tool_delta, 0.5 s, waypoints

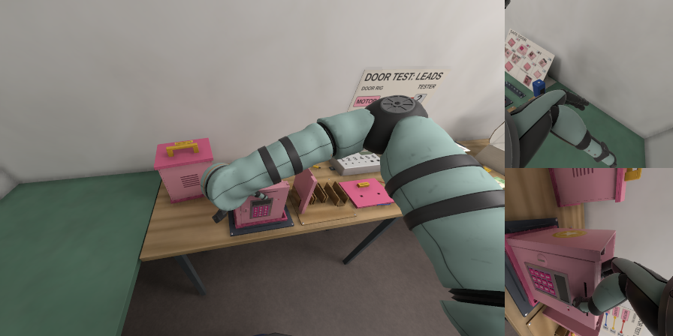R 44 375 321, 67 74 11, -23 6 97, 25, tips 15 20 105, 20 58 105, 6 57 105. L -481 118 110, -59 50 64, 55 -33 77, 81, tips 13 10 103, 18 -89 104, 3 -89 105. Base. Head -10 32. Camera 528, 2 67 75, 100 -3 0

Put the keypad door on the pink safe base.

R500500500500500501513t499492500i500508500m500509500 L500500500500500500500 B500499500 E503502
